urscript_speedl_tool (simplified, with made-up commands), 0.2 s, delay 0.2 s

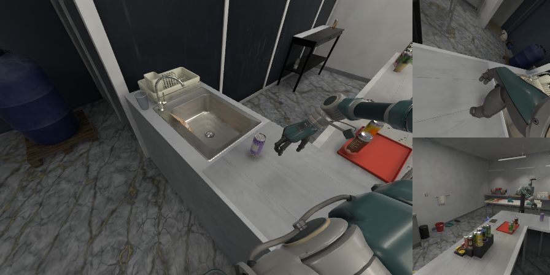R 343 514 418, 1 100 0, -99 1 -14, 70, tips 15 4 124, 24 89 125, 6 89 125, -10 40 66, -21 39 59. Base. Head -28 46. Camera 715, 0 72 69, 100 0 0

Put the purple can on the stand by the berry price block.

speedl(in_tool([0.001, 0.001, -0.001, 0.00, 0.00, 0.00]), a=5)
rq_move(68)
set_thumb([0.000, 0.000, 0.000])
set_index([0.000, 0.000, 0.000])
set_middle([0.000, 0.000, 0.000])
set_ring([0.000, 0.000, 0.000])
set_little([0.000, 0.000, 0.000])
set_base([0.155, 0.038, 0.00])
set_head([0.00, 0.00])
